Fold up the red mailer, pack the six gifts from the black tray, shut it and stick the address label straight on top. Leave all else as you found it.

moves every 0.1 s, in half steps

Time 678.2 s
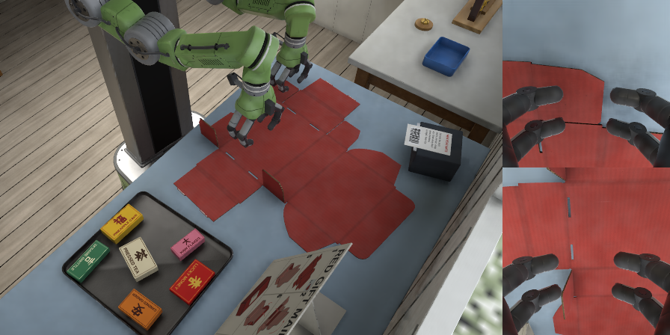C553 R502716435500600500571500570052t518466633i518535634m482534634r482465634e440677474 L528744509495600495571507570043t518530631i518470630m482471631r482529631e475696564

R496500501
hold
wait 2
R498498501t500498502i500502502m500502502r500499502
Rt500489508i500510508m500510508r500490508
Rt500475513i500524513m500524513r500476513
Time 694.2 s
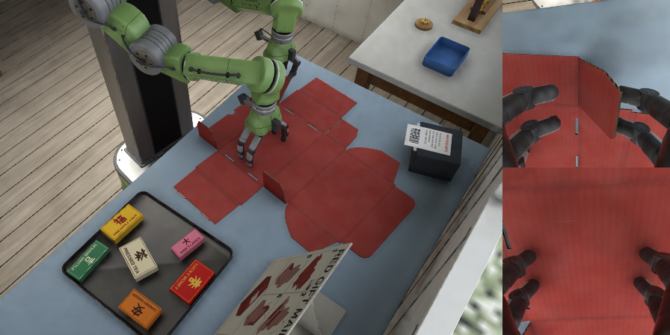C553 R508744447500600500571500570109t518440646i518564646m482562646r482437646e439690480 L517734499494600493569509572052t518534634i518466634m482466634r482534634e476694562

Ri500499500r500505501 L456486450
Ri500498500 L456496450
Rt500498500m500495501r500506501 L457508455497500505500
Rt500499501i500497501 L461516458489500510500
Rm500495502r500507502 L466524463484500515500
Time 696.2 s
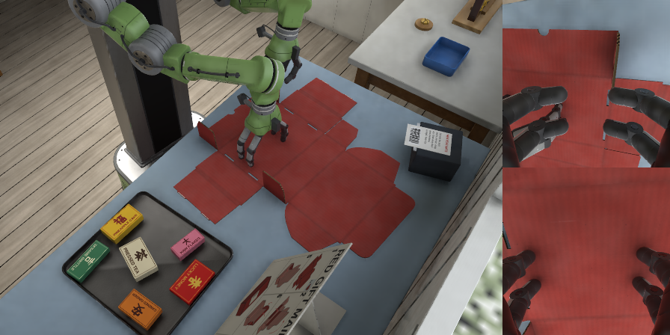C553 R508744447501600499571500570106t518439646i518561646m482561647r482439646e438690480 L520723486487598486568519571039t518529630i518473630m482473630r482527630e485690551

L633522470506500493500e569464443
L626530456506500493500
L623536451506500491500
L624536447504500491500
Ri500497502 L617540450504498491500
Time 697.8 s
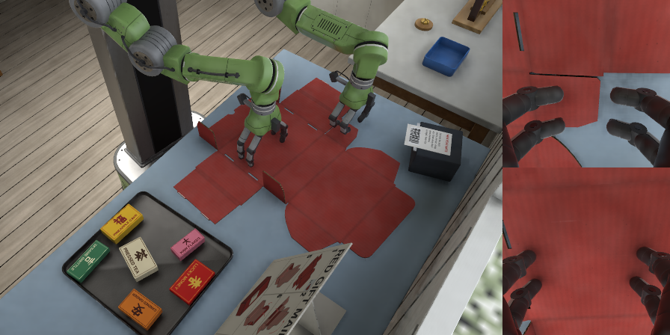C553 R508744447501600499571500570106t518439646i518561647m482558647r482439647e438691480 L568744469495600495569507572043t518530630i518471630m482471630r482529630e516679525

R500500500500500500500m500502500
Rm500503500
hold
Ri500500499r500504501
hold
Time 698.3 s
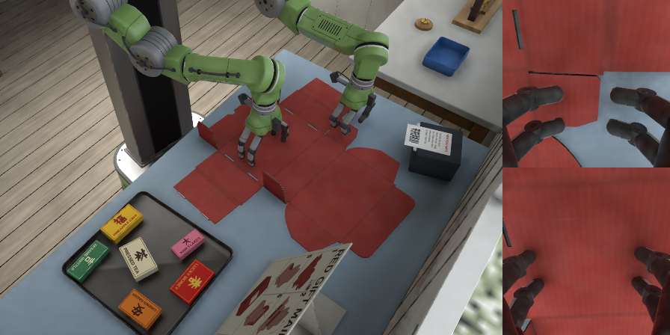C553 R508744447501600499572500570104t518439646i518559647m482560647r482442647e438691480 L569744468495600495569507572043t518530630i518471630m482471630r482529630e516679525

R495508503502500500500r500503500
R493520504i500501500r500502501 L496496501
R491526504503500503500i500502500r500502501 L496494499
R489526504r500502501 L496496499
Rr500501501
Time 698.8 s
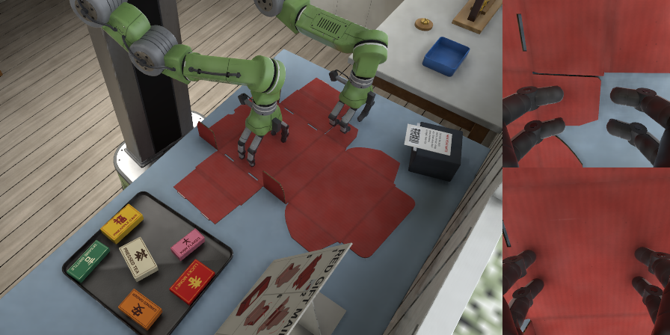C553 R508744447501600499572500570104t518439646i518559646m482561647r482442647e439691480 L568743469495600495569507572043t518530630i518471630m482471630r482529630e516679525

hold
Ri500503501r500500501
Ri500503500 L499506498
Rr500499500 L499516498
Ri500504500 L499524498
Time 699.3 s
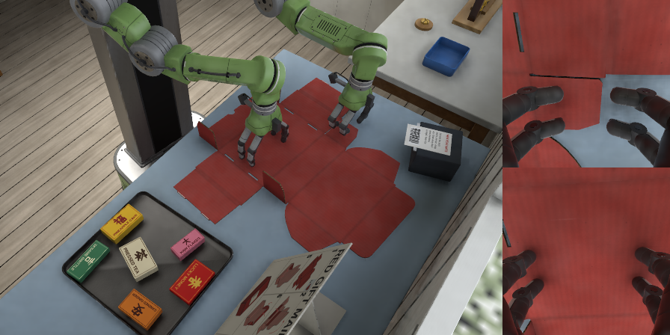C553 R508744447501600499572500570104t518440646i518559646m482561647r482442647e439691480 L568746468495600495569507572043t518530630i518471630m482471630r482529630e516679525

Rr500498500 L499526498
Rr500497501 L499520498
L498510500
Ri500505500r500496501 L497506497
L491506494r500501501
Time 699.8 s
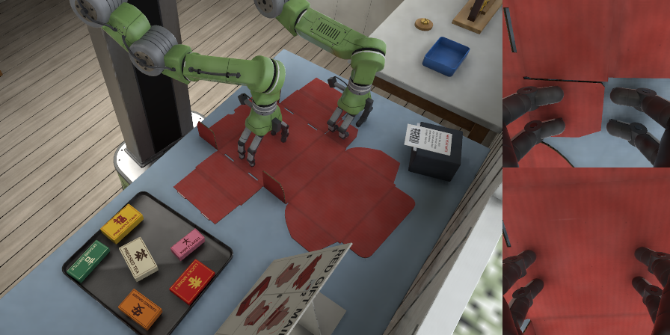C553 R508744447501600499571500570104t518440646i518559647m482561647r482442647e439691480 L568748468495600495569507572042t518530630i518471630m482471630r482529630e516679524

Rr500495500 L488506489i500499501m500499501
Ri500506500 L485506486t500500501
Rr500495500 L488506489
Ri500507500r500494500 L491508494t500500501r500500502
L493508496t500498501
Ri500507499r500494500
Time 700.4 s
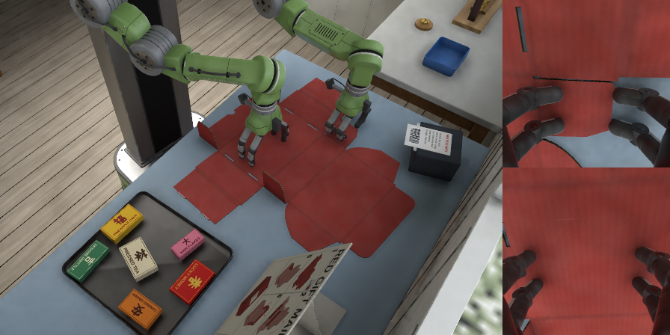C553 R508744447501600499571500570104t518440646i518560647m482561647r482441647e439691479 L566748466496600495569506572045t518532631i518470631m482470631r482532631e515679523

Ri500507499 L493502496t500497501r500498501
Rr500493499 L493492496
Ri500506499 L493482496t500496500r500497500
Rr500493499 L491474494t500495499
L490472491r500496499
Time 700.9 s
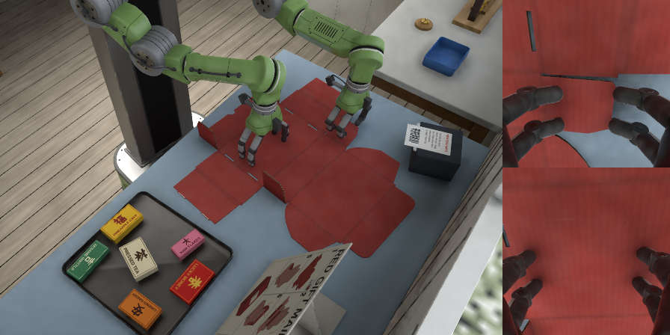C553 R509744447501600499571500570106t518440646i518561647m482561647r482440647e439691480 L566744466496600495569507572046t518533633i518470631m482470631r482532632e515679524

Ri500506499r500493499 L486472488t500494498
Rr500492499 L485474486t500493497
Ri500505499 L485476486r500495498
Ri500499500 L490478491t500500499r500499499
Ri500495500r500496499 L494482492t500503501r500501500
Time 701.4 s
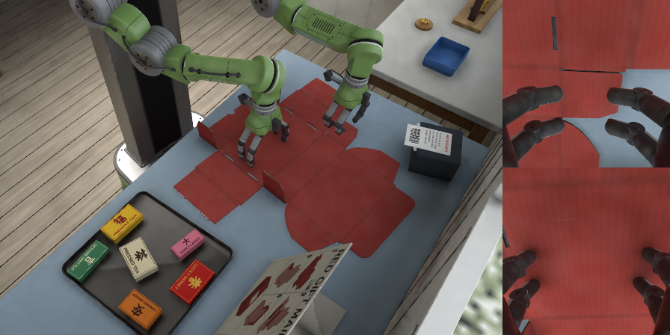C553 R508744447501600499571500570110t518440646i518566646m482562646r482437646e438691480 L563738463495600495569507572041t518527630i518470631m482470631r482528630e514678523

Rt500499501i500495501r500496500 L495490495t500503501
Ri500495501 L497496497r500502500
Ri500495501m500498501r500503501 Lr500501500
Rr500505501
R489524502502500500500i500495501r500505500
Ri500495501m500498501r500504500
Rr500504500
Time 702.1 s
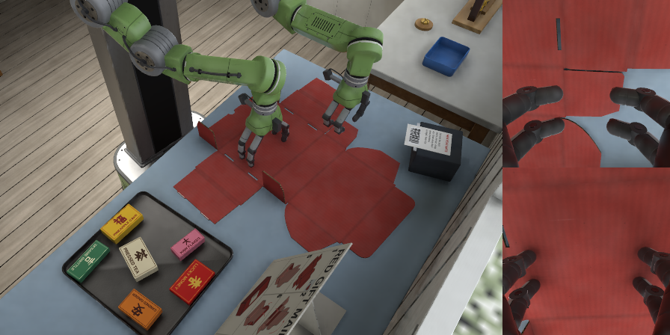C553 R508744447500600499571500570107t518439647i518562646m482561646r482438646e439691480 L563737463495600495569507572043t518529631i518470631m482470631r482530631e513678522

Ri500495501 L510514509
Rm500498501r500503501 L528540527
Ri500494502 L531556532
Rt501499501 L516554518
Rr500503501 L503538503
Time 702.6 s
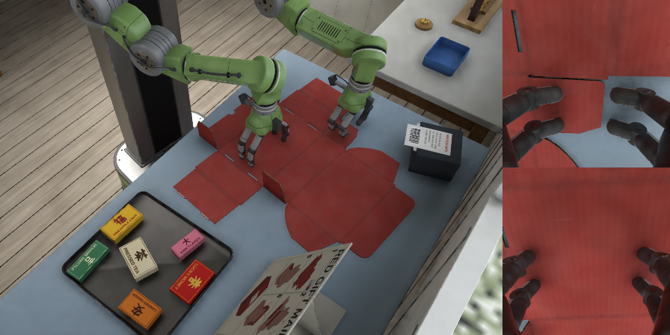C553 R509744447501600500571500570106t518439647i518561647m482561647r482438646e439691480 L568748468494600495569507572043t518529631i518470631m482470631r482530631e516679524

R487526501t501499500
Rr500504501 L495506495
Ri500494501 L492506492
Rm500498500 L488508489
L486508488r500501501
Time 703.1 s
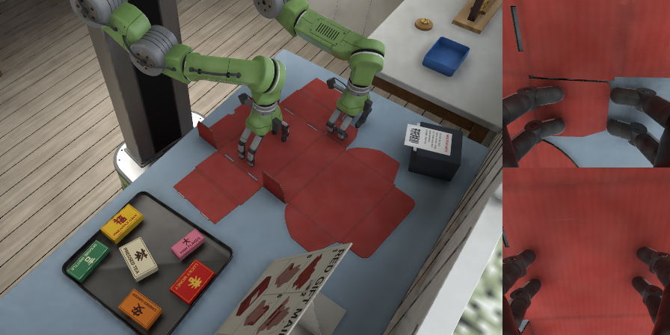C553 R509744447501600499571500570107t518439647i518561646m482561647r482438646e439691480 L567748466495600495569507572042t518530630i518471630m482471631r482530630e516679524

L486508490t500501501i500499500m500499500
L489508493
Ri500494501r500505501
Lt500498500
Rt501500500 Lt500497500r500498501
Ri500493502
Lt500496500r500497501
Rr500506501
Rm500498501 L491508496
L491502496t500495500r500497501
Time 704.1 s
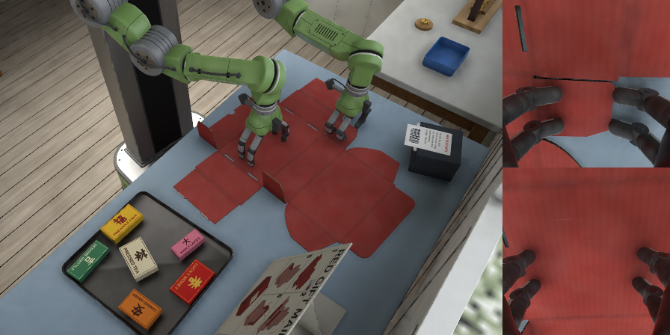C553 R508744447501600500571500570107t519439646i518562646m482561647r482438646e439691479 L566748466496600495569506572046t518532631i518470630m482470631r482531631e515679523

L489490493
Ri500492502 L489480493r500496500
Rr500506502 L488474491t500494499
Rr500507502 L486472490t500493498r500495499
Rt500501500 L484472488t500492498
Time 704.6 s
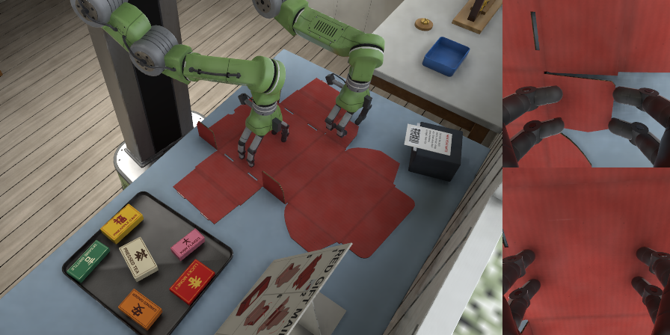C553 R508744447501600500571499570107t519438646i518561647m482560647r482438646e438691480 L566743465496600495569507572046t518532632i518470630m482470631r482531632e514679523

L483474486
L483478486t500491497r500494498
Rm500499500r500508502 L483482486
Rt500501501 L492484490t500502500r500501500
L495490495t500505501r500503500
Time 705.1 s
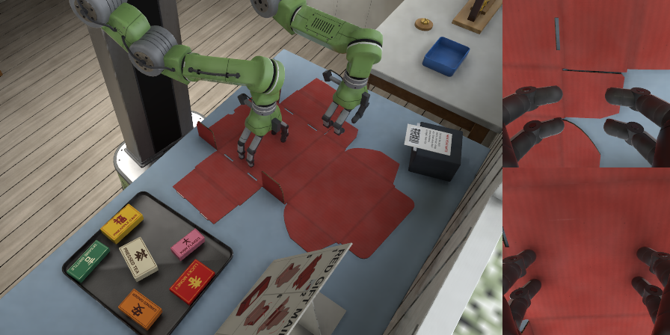C553 R508744447501600499572500570106t519439647i518562647m482560647r482439646e438691480 L563738462495600495569507572040t518526630i518470630m482470631r482527630e514678522

Rr500507502 Lt500505501
L498498500r500502500
Ri500492501
Rr500508502 L499500498
Rt499501500m500500501 L510514509500500502500
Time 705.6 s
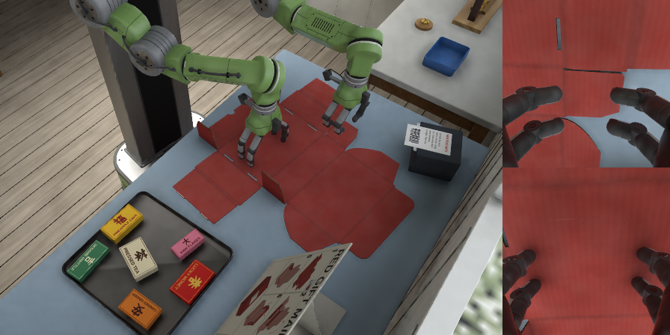C553 R508744447501600499572500570106t519439647i518561646m482560647r482439646e439691480 L563738462495600495569507572043t518530631i518470630m482470631r482530630e513678522

Rm500500501 L528534527497502503500
Ri500491502 L533550533495502505500
L520552519
Rm500500499 L505540505
Rm500501500 L498520500
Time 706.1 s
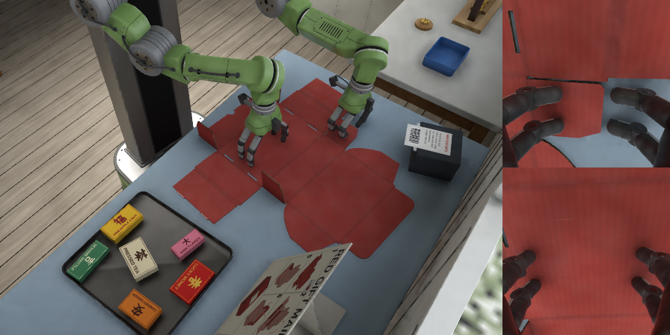C553 R508744447501600499572500570105t518439647i518560647m482560647r482439647e438691480 L568748467492599493570511571043t518529630i518470630m482470631r482529630e517679525

L497504495
Ri500493502 L492502492
Rr500508502 L488502489
L486502488
L490502489
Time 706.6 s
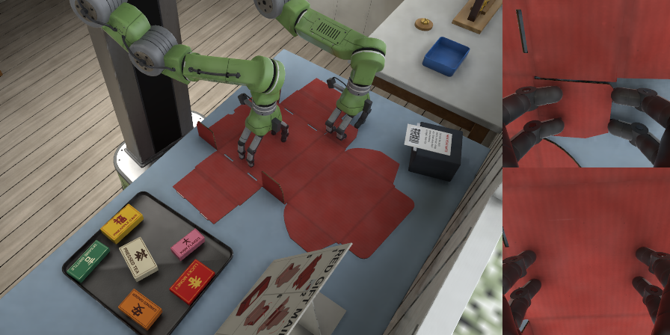C553 R508744447501600499572500570105t518439647i518560647m482561647r482439647e438691480 L566748466493599493570510571045t518531631i518470630m482470631r482531630e516680524

Lr500499501
Rt501500500m500499499 L495504495
Rr500509502
L495500497t500497500r500497500
Rt500501500m500501500 L493490494
Ri500494501 L493482494t500496500r500496500
L492476492t500495499r500495500
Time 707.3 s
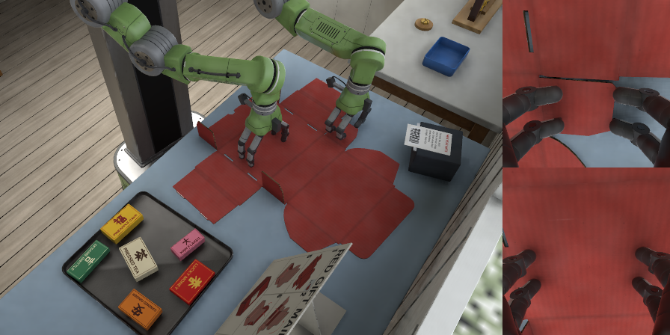C553 R508744447501600499572500570105t519439647i518560647m482561646r482438646e438691480 L566746465493599493570510571046t518532632i518470630m482470631r482532631e515679524

L490476489
Rr500510502 L487474487t500494498r500495499
Ri500495502 L485476486r500494499
L483478484t500493497
L483484484r500493498
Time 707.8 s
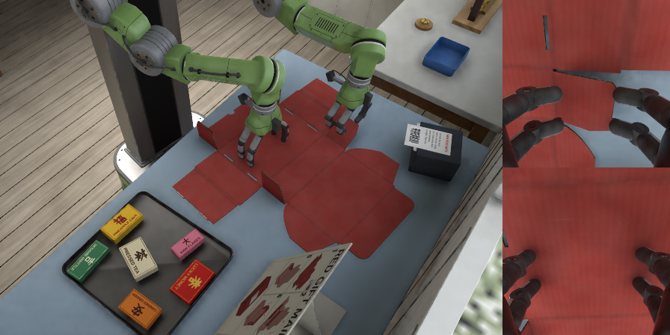C553 R508744447501600499572500570105t519439646i518560646m482561646r482438646e438691480 L564740464493599492570510571046t518532632i518470630m482470631r482532631e515678523

L483488484t500493497
L483494486t500493498
Rr500511502
Ri500496502 Lt500493499
Rt499500501
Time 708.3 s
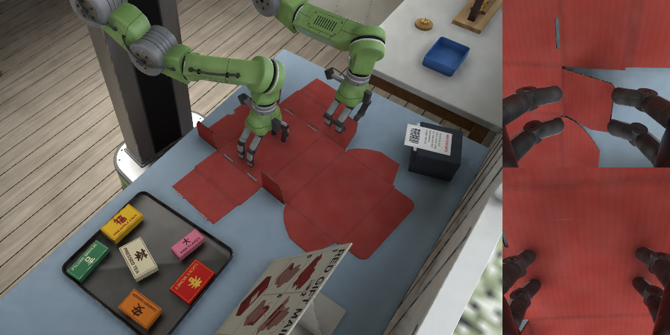C553 R508744447501600499572500570105t519439646i518560647m482561646r482438646e438691479 L563737463494600493570510571044t518530630i518470630m482470631r482530629e514677522

Lr500495501
L500516502500500502500t501497502i500496503m500496503r500500505
Rr500511502 L514532518r500501505
Ri500497501 L521546524502500500500t500498502r500502505
L515546516t500499501r500502503
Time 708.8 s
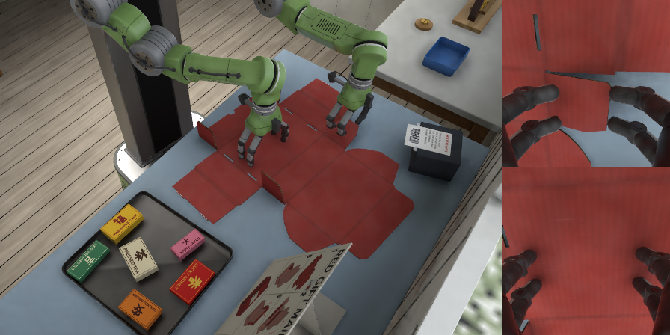C553 R508744447500600500572500569105t518440647i518560647m482561646r482440647e439691479 L566743466493600494570509571046t519529632i518466633m482466633r482532635e516678524

L505534503t500501501r500503501
L497516495t500504500r500502498
L490504489t499505500r500502498
Rt500499499 L486500488t499504501
Ri500497501 L488500489t500501500
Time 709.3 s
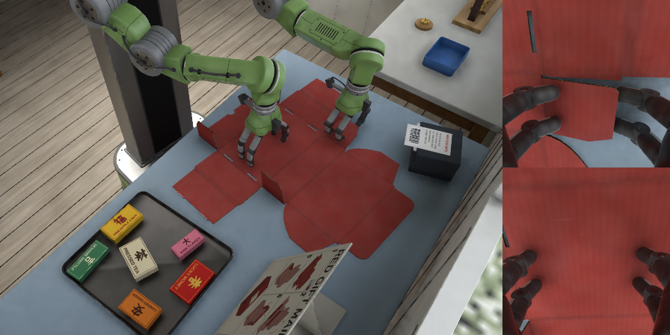C553 R508744447501600500572500569105t518440647i518561647m482561646r482440647e439691479 L565747464493600493570509571052t518534634i518466633m482466634r482534634e515679523

Rt500498499 L494498492t500501500
Rt500499500 L497490495
Rr500509502 L497480495
Rt500501500 L494468492
L489458487
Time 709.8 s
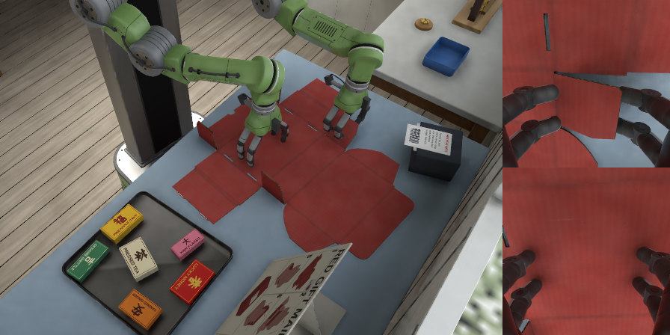C553 R508744447501600499572500570106t518439646i518561646m482561646r482440646e438691480 L563742463494600493570509571052t518535633i518466633m482466634r482535634e515679523

Rr500509502 L478454478
L471454468
L462460460t500499500
Rr500508502 L457470455
L454486452t500499500r500499500
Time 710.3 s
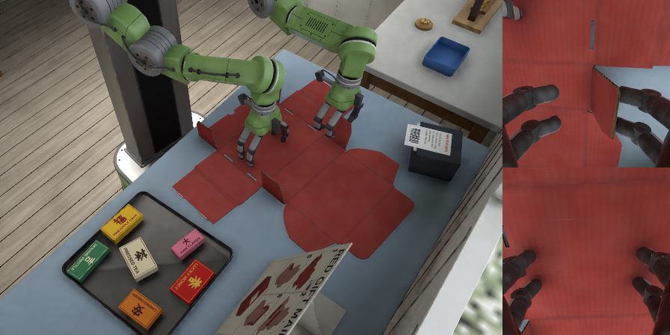C553 R508744447501600499572500570105t518440646i518561646m482561646r482440646e438691480 L555732454494600493570509571052t518535633i518466633m482466634r482535634e512676519

L456498452t500499500
L457510457497502505500t500499501
L460516460489502510500
L463526464485500513500
L471530468484498515500t501500500
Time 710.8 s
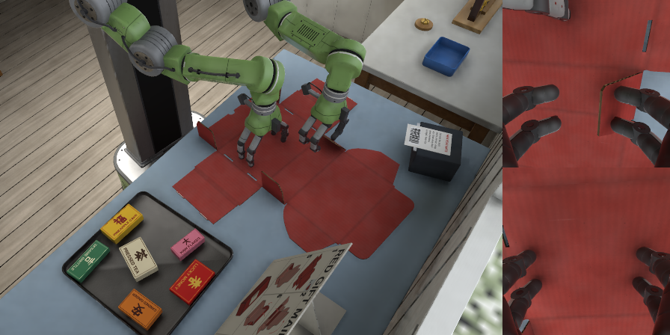C553 R508744447501600499572500570105t518440646i518561646m482561646r482440646e438691480 L544735443487598487569518570052t518534634i518466633m482466634r482534634e509676515

L479534476487500511500
Rr500507502 L485534484492500506500
L490532489
L496522493
L497512497
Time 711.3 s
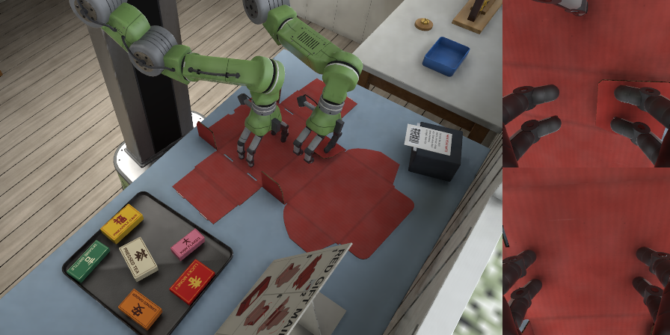C553 R508744447501600499572500570105t518440646i518561646m482561646r482440646e438691480 L541742440483597483568524569052t519534634i518466633m482466634r482534634e509678514

hold
Ri500497502 L501484502t499500500
L505452503
R491508504502498499500t500506500i500493500m500493500r500508500 L512422517498500501500
R491476504503498495500t500511500i500489500m500488500r500512500 L523406541497500503500
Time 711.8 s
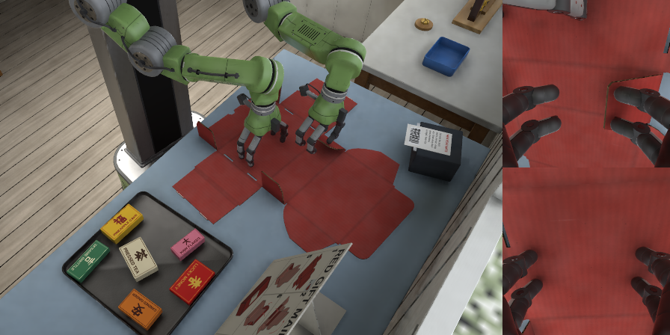C553 R507744447502600500572499570099t518443646i518558647m482557646r482442646e438691480 L543732442483597481568525569052t518534634i518466633m482466634r482534634e509677516

R491436520504500491500t500511500m500487500r500513500 L534414572497500505500
R495398546504502484500t500507500i500489500m500487500r500512500 L543440605497500505500
R493400583504500482500t500504500i500489500m500487500r500512500 L546468626497500505500
R491420613505500481500t500504500i500489500m500487500r500512500e483498519 L550480633497500505500e512500571
R492442630505500481500t500506500i500488500m500488500r500512500 L550484627497502505500
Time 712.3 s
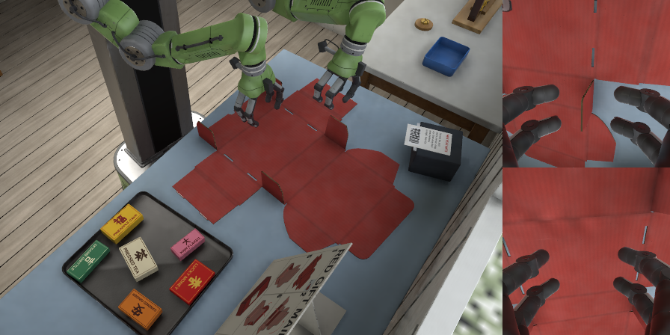C553 R507723465516599503571487569070t518454646i518540647m482537646r482462646e431691486 L555720470479595477567531568052t518534634i518466633m482466634r482534634e511679531

R492452636505500481500t500508500i500488500m500488500r500512500 L550488619499502506500
R501466632505500481500t500509500i500488500m500488500r500512500e464512537 L540492600499500504500e512496528
R518484622506500483500t500512500i500488500m500495500r500506500 L533490578499500504500e511490533
R531504602506500483500t500512500i500494500m500495500r500505500 L520494552e507484522
R536518572506500485500t500512500i500495500m500497500r500504500e502516511 L508496525e504490509
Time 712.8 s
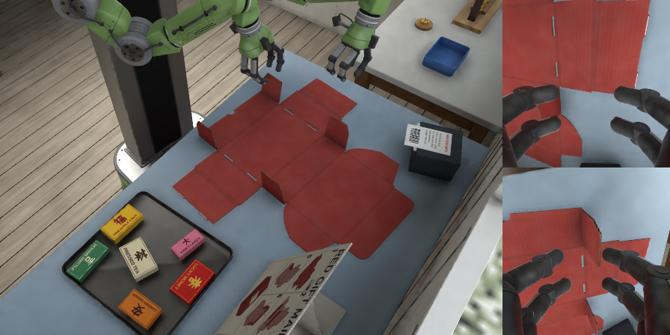C553 R512718495531595505568474569038t518471646i518525647m482525646r482475646e424695495 L563718490476594475566535567052t518534634i518466633m482466634r482534634e513677542

R529520544505500489500t500504499i500491497m500491498r500509498e498512508
R514510520t500513496i500475491m500476492r500524492e499504504
Rt500501500i500499500m500500501r500500501e498504500
R498498500500500498500t500509498i500494498m500493498r500507498
Rt500497502i500513504m500512503r500488503
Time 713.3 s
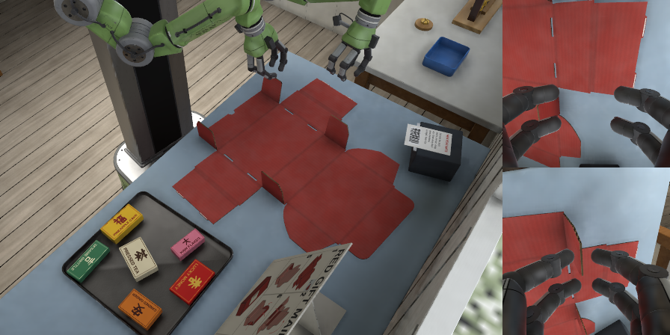C553 R515720498535594506567471568014t518482644i518512644m482513644r482487644e424697496 L563718490476594476566534567052t518534634i518466633m482466634r482534634e513677542

Rm500509502r500491502
hold
L496498501
hold
hold
L498498501
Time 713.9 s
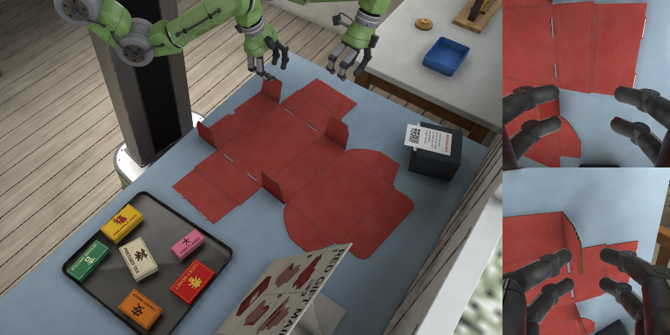C553 R515720498535593506567470568029t518478646i518522646m482522646r482478646e424697496 L563718490476594476566534567052t518534634i518466633m482466634r482534634e513677542

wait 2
Lt500505505i500494505m500495505r500505505
Lt500516510i500482511m500482511r500518511
Lt500527512i500472513m500472513r500528513
Lt500531507i500470507m500469507r500531507
Li500482502m500482502r500518502
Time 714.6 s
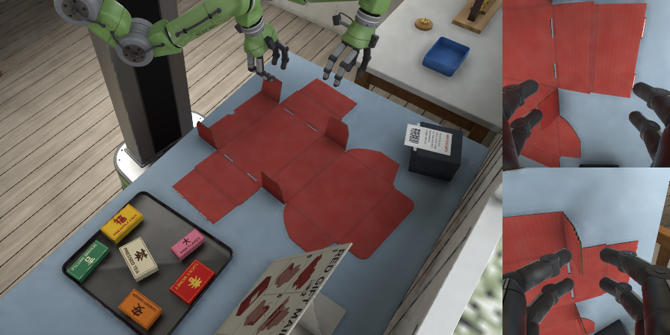C553 R515720498535593506567470568029t518478646i518522646m482522646r482478646e424697496 L563718490476594476566534567110t518563647i518436647m482436647r482564647e513677542

Lt500511499i500490499m500490499r500510499
Li500496500
hold
Lm500499500
R498504500 Lt500495500i500504500m500504500r500497500
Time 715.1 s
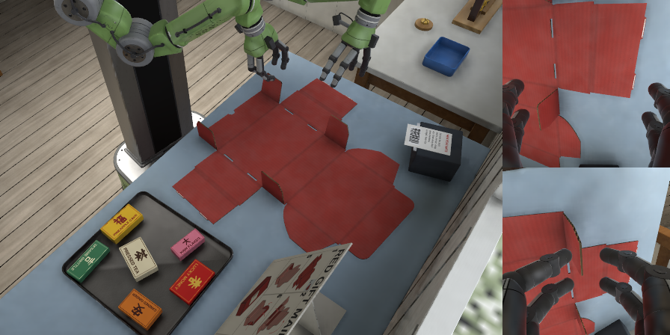C553 R515720498535593506567470568029t518478646i518522646m482522646r482478646e424697496 L563718490476594476566534567126t518574646i518426647m482426646r482574646e513677542

R496528499 L499502504t500488500i500509500m500510500r500491500
R496552499 L501506506t500488500i500512500m500512500r500488500
R496560501 L502510509498500501500t500491500i500511500m500512500r500488500
R496550501t500502500i500498500m500498500r500502500 L504512511t500494500i500511500m500512500r500488500
R496530501t500504500i500496500m500496500r500505500 L505514514t500496500i500511500m500512500r500488500
